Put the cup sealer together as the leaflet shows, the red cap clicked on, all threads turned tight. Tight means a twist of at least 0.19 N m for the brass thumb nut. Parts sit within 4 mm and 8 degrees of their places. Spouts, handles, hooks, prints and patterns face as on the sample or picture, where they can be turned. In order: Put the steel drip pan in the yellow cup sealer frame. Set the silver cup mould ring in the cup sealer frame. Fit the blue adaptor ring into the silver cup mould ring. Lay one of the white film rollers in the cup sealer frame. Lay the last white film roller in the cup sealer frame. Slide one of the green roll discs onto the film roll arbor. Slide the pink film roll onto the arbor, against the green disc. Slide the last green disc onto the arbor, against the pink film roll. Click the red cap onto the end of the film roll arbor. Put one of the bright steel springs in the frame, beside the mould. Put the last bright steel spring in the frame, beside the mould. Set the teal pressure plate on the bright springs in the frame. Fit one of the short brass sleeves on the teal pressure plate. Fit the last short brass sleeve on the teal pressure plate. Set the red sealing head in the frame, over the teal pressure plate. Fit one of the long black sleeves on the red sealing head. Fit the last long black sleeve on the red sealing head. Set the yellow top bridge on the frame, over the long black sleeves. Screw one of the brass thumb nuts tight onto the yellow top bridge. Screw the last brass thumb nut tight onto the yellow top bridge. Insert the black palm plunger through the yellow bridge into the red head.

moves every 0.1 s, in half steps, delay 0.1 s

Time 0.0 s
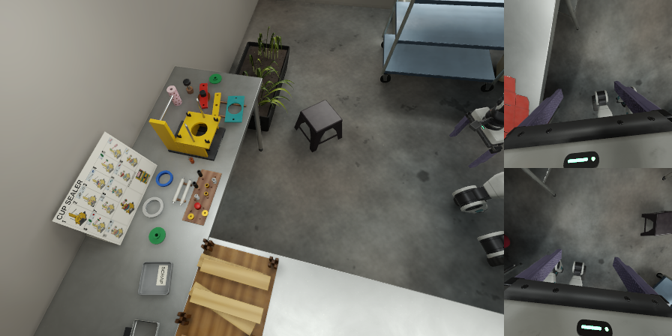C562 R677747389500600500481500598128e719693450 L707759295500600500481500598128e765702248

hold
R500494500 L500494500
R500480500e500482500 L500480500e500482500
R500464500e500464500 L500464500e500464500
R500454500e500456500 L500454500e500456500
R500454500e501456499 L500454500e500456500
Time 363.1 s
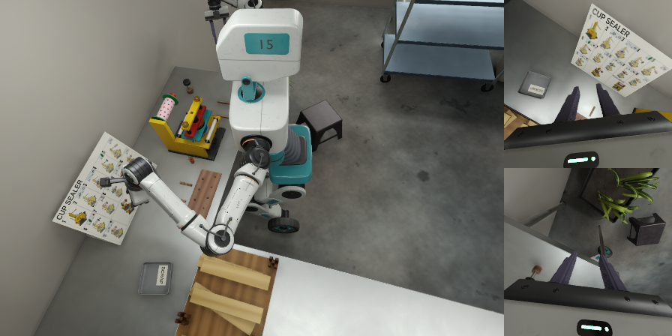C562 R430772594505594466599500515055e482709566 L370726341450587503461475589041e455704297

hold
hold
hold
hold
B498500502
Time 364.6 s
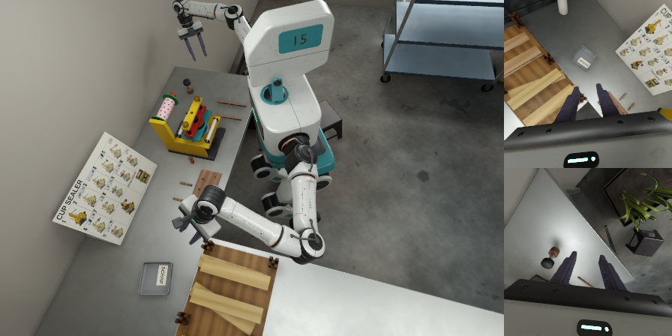C562 R397772560517594471586500551055e455709554 L436726303453587484431475568041e531704294

B471498567
L499500501 B474499560
B478499551
B482499540
R500500503 B488499528
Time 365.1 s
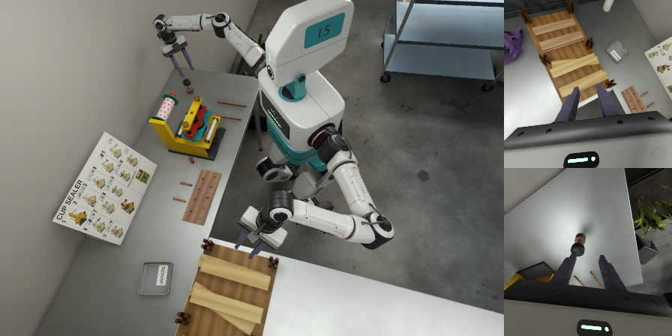C562 R385772538523594475574500567055e445709544 L476726293457587475419475553041e567704303

L496500501 B494500514
R500500503
hold
hold
hold
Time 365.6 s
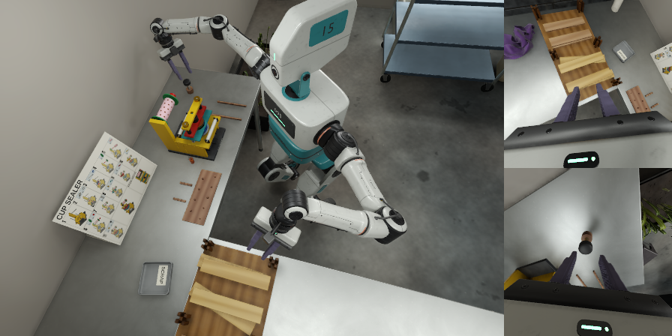C562 R384772534524594475572500570055e442709541 L482726293458587473417475550041e576704307

hold
hold
hold
hold
hold
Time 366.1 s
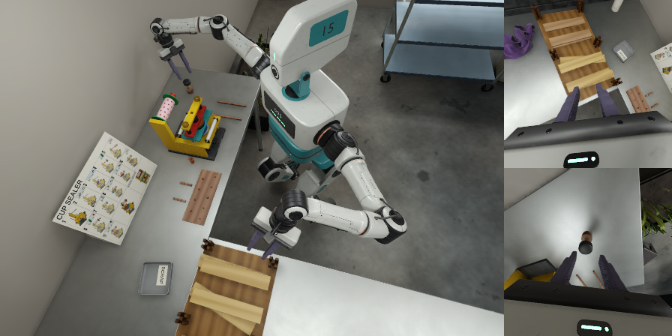C562 R384772534524594475572500570055e442709541 L483726293458587473417475550041e577704307

hold
hold
hold
hold
hold
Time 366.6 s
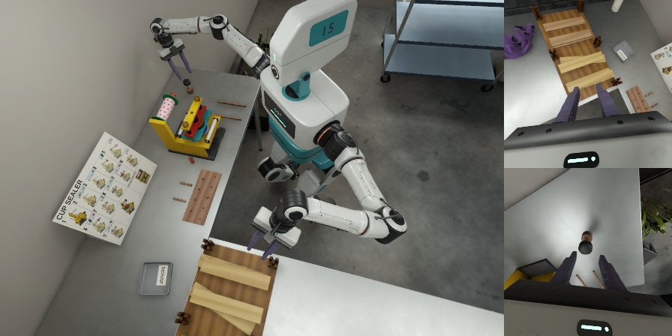C562 R384772534524594475572500570055e442709541 L483726293458587473417475550041e577704307

R497512494
R495526491500498500500
R495540491
R496546493500498500500
R497540497
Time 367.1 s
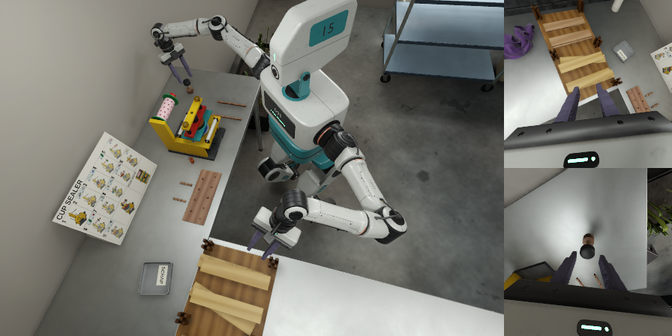C562 R383780532524594476571500571055e441709540 L483726293458587473417475550041e577704307

R499528499
R499514499
hold
hold
R500500500500500500460
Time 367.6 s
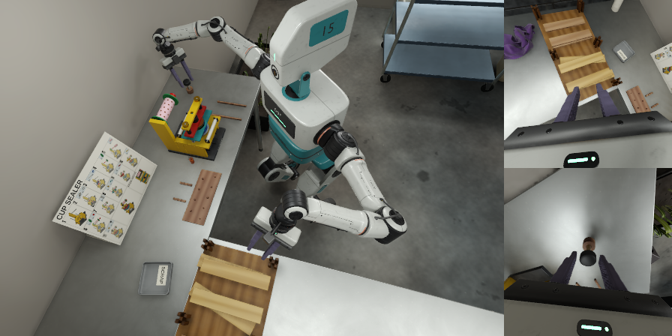C562 R383784532524594476571500571055e440710539 L483726293458587473417475550041e577704307

R500500500500500500460
R500500500500500500460
hold
R500500500500500500460
R500500500500500500490
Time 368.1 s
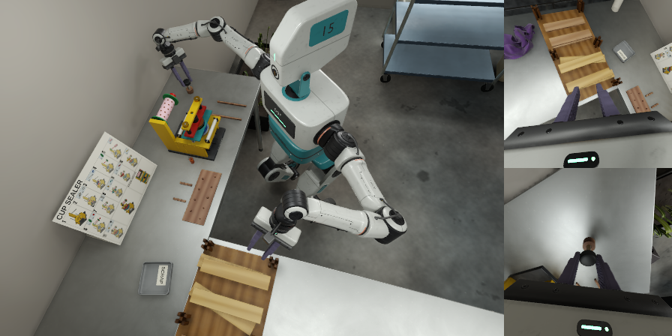C562 R383784532524594476571500571039e440710539 L483726293458587473417475550041e577704307

R500500500500500500490
R500500500500500500490
hold
hold
hold
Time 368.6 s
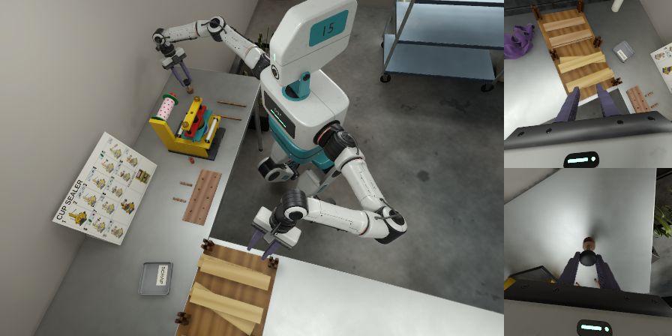C562 R383784532524594476571500571038e440710539 L483726293458587473417475550041e577704307

hold
hold
hold
hold
R500488500
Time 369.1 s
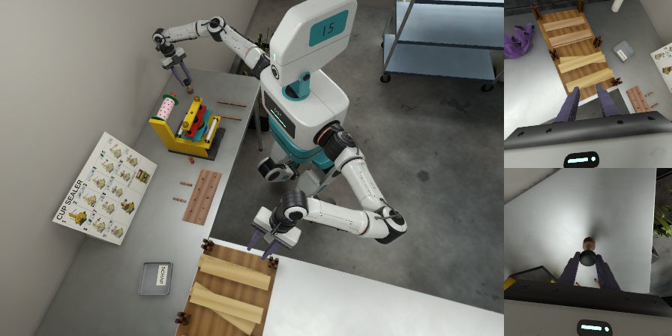C562 R383784532524594476571500571038e440710539 L483726293458587473417475550041e577704307

R500472500
R502448496
R503428489
R510420472
R516420453
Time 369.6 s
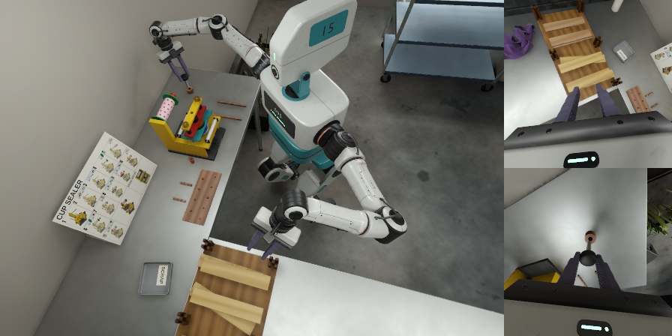C562 R383769529524594476571500571038e442708541 L483726293458587473417475550041e577704307

R523426436
R526432425
R529436422
R528436421
R526436422e495480491
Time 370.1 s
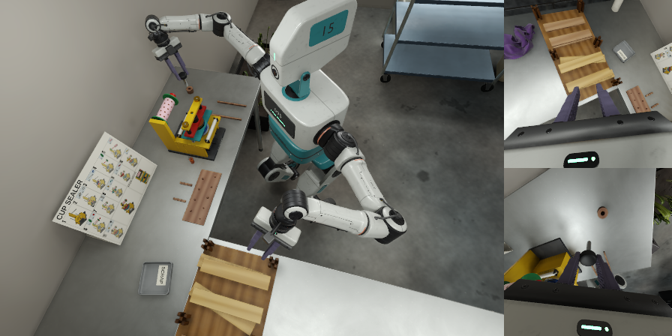C562 R390750509524594477571500571038e444705542 L483726293458587473417475550041e577704307

R526436422
R526436422
R525434420
R526436422
R528436421
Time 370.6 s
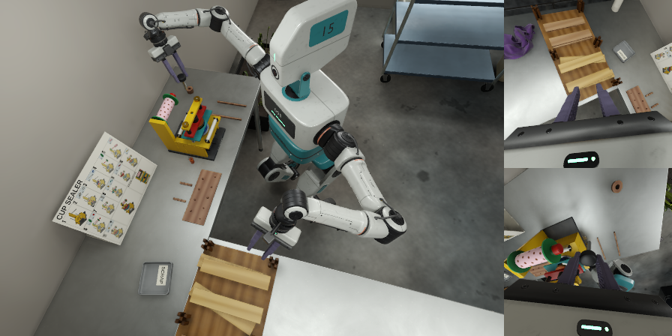C562 R397732488524594477571499571038e443694537 L483726293458587473417475550041e576704307

R526438419
R526444416
R529452414
R529460411
R531470407e490464460
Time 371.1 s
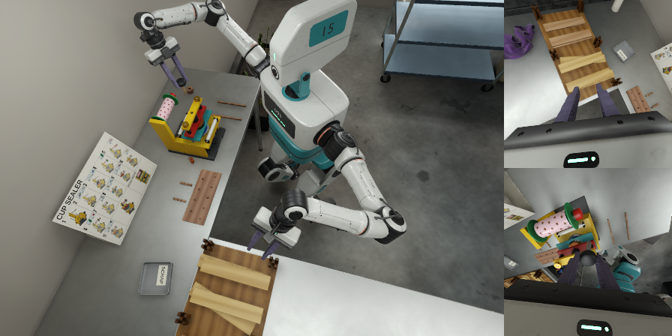C562 R404718464524594477571499571038e441680527 L483726293458587473417475550041e576704307

R531480407
R528498418
R521510434
R511520465
R503524492
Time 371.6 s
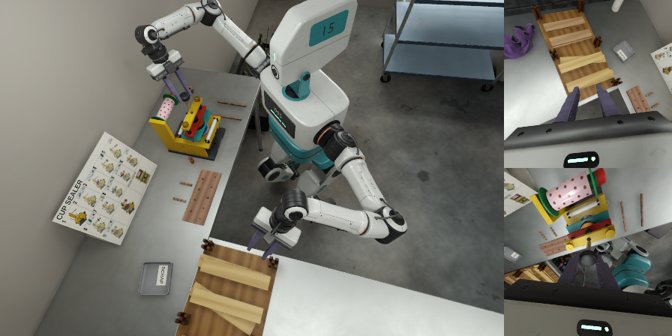C562 R411718444524594477570499571038e439674518 L483726293458587473417475550041e577704307

R499516501
hold
hold
hold
R498504504499500499500
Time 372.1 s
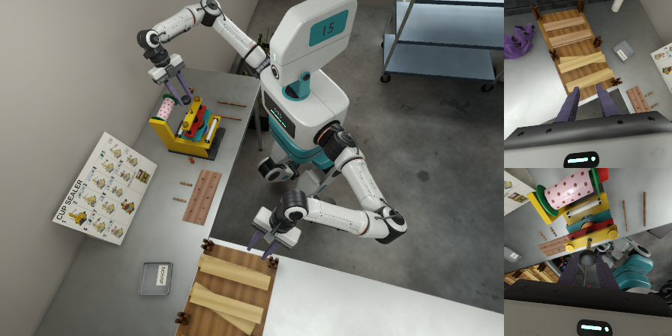C562 R411720445524594476571500571038e438675519 L483726293458587473417475550041e577704307

R498510504
R500514503
R500514500
R500516500
R500520500
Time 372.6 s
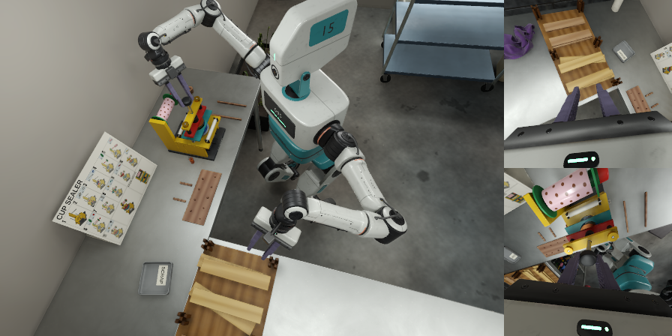C562 R411723445525594475571500571038e438676520 L483726293458587473417475550041e577704307

R499524501
R499528501
R500524500
R500516500
R500508500
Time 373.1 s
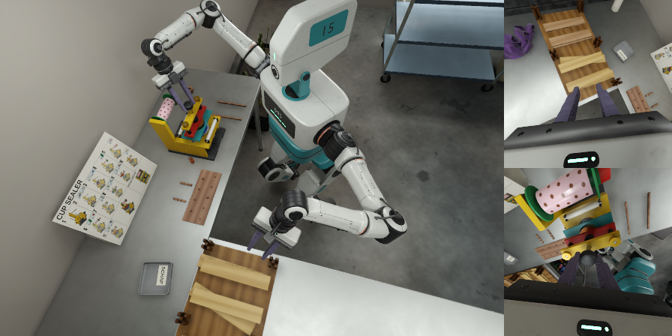C562 R411730445525594475571500571038e437679522 L483726293458587473417475550041e577704307

hold
hold
R500500500500500500514
hold
hold
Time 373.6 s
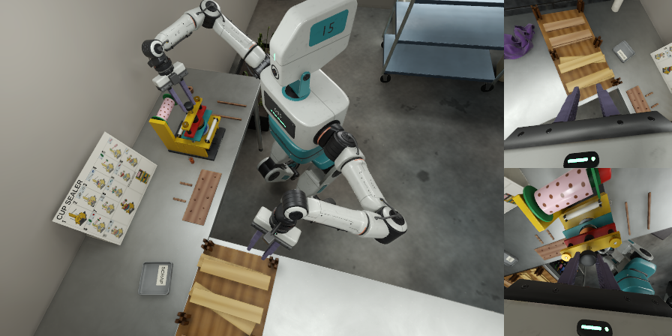C562 R411731445525594475571500571051e437679522 L483726293458587473417475550041e577704307

hold
hold
hold
hold
hold
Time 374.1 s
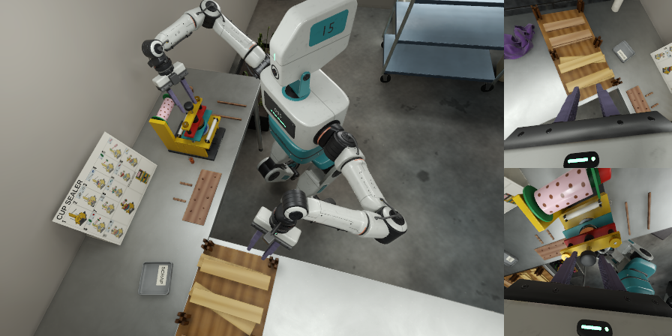C562 R411731445525594475571500571052e437679522 L483726293458587473417475550041e577704307

hold
hold
hold
hold
hold
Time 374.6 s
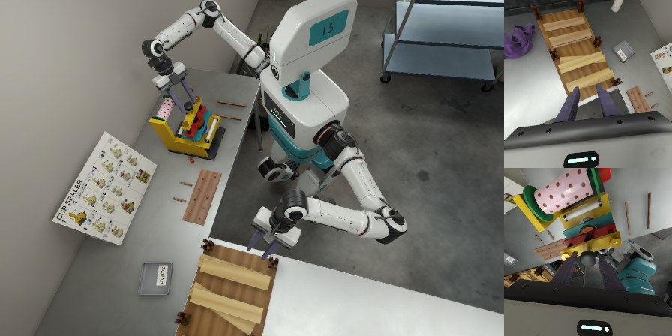C562 R411731445525594475571500571052e437679522 L483726293458587473417475550041e577704307

hold
hold
hold
hold
hold
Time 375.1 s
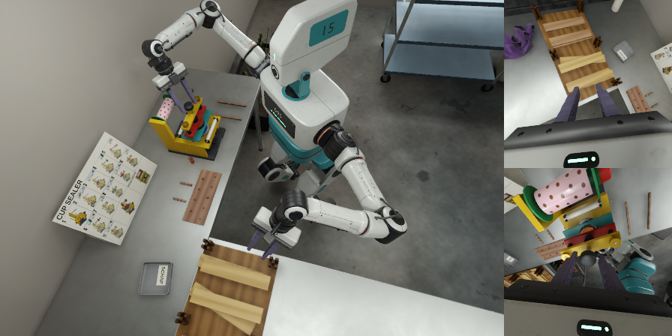C562 R411731445525594475571500571052e437679522 L483726293458587473417475550041e577704307

R500490500
R501476501500500500503
R504458510
R506446522500500500522
R512450549
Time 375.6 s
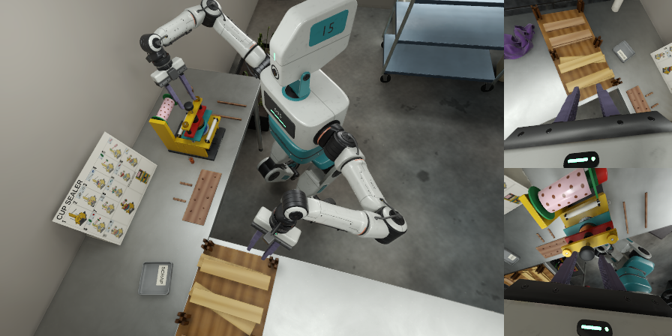C562 R411724447525594475571500571052e438677522 L483726293458587473417475550041e577704307

R519460574500500500540
R523468587
R523472590501500499540e519540550
R522476586501500499540e521536543
R520476582501500499539e534512537
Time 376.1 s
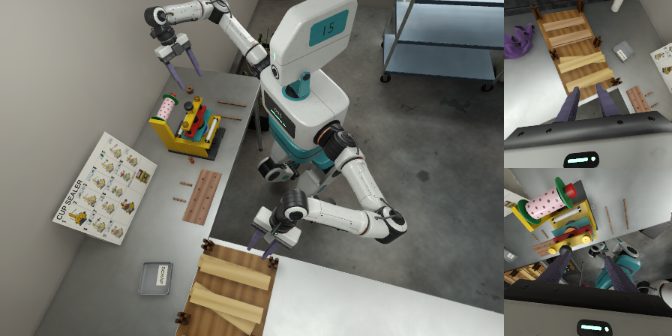C562 R417714467525593474571501570095e444683533 L483726293458587474417475550041e577704307

R521476576e552482531
R520478569501498499505e565460524
R513486553e556462514
R508492533e537472504
R504496516e520484501
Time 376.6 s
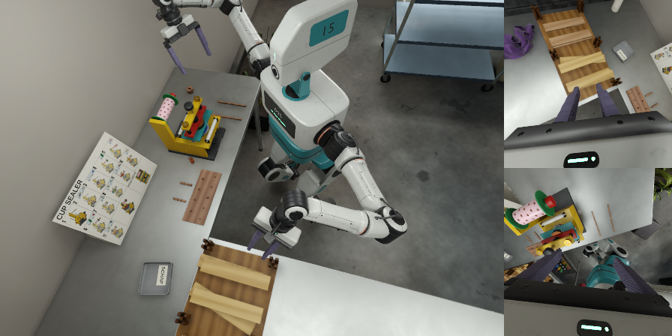C562 R421708486526593474571500571128e459679541 L483726293458587473417475550041e577704307

hold
hold
hold
hold
hold
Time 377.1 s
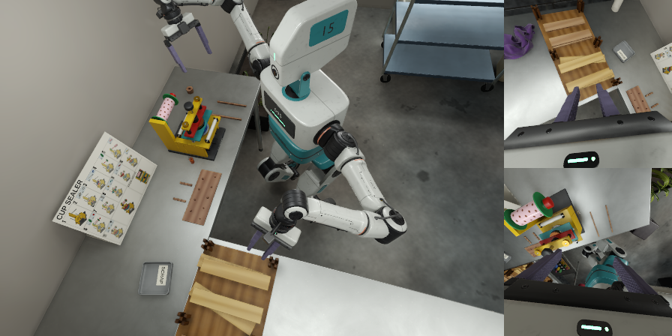C562 R422708486526593475571500571128e460678541 L483726293458587473417475550041e577704307

hold
hold
hold
hold
hold
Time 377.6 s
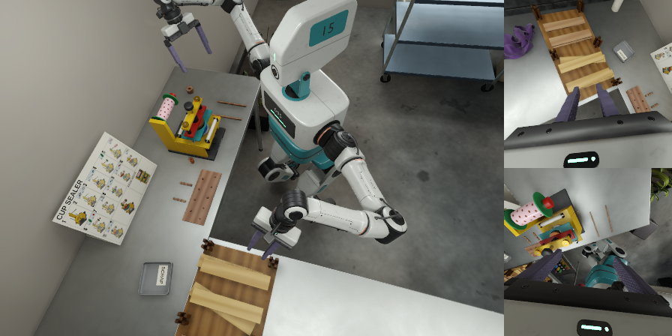C562 R422708486526593475571500571128e460678541 L483726293458587473417475550041e577704307

hold
hold
hold
hold
hold
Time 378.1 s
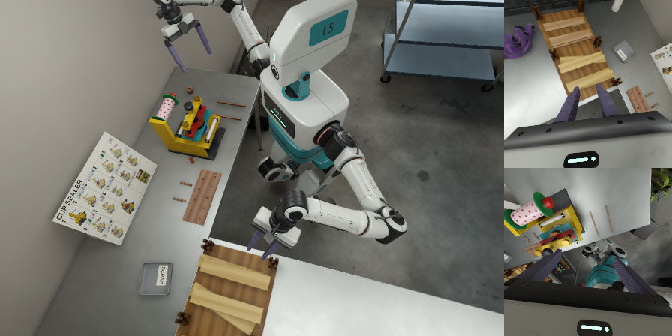C562 R422708486526593475571500571128e460678541 L483726293458587473417475550041e577704307

hold
hold
hold
hold
hold
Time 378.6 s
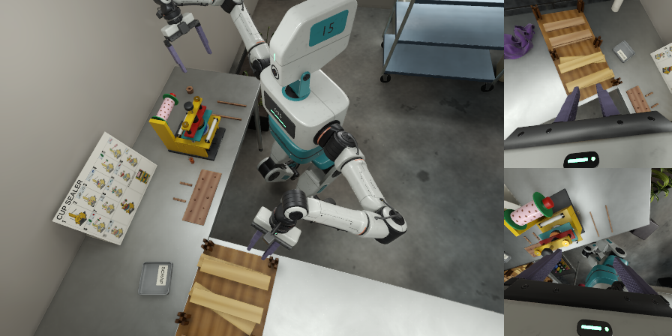C562 R422708486526593475571500571128e460678541 L483726293458587473417475550041e577704307

hold
hold
hold
hold
hold
